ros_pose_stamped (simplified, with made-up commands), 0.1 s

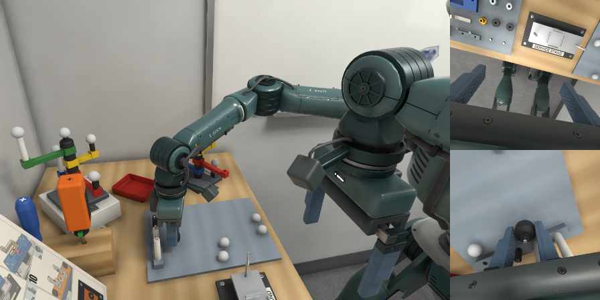R 580 -227 45, 0 0 -100, 26 97 0, 29. L 414 78 271, 0 0 -100, 0 -100 0, 110. Base. Camera 645 306 555, -28 -84 -47, -96 29 5
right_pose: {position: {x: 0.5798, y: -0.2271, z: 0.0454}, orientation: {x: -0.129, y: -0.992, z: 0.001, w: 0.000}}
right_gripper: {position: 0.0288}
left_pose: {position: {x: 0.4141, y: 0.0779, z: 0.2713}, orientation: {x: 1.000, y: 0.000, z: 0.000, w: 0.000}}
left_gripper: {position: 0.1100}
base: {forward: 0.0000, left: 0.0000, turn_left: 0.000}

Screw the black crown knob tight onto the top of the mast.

right_pose: {position: {x: 0.5658, y: -0.2616, z: 0.0744}, orientation: {x: -0.145, y: -0.989, z: -0.001, w: 0.002}}
right_gripper: {position: 0.0014}
left_pose: {position: {x: 0.4139, y: 0.0777, z: 0.2714}, orientation: {x: 1.000, y: 0.000, z: 0.000, w: 0.000}}
base: {forward: -0.0001, left: 0.0000, turn_left: 0.000}
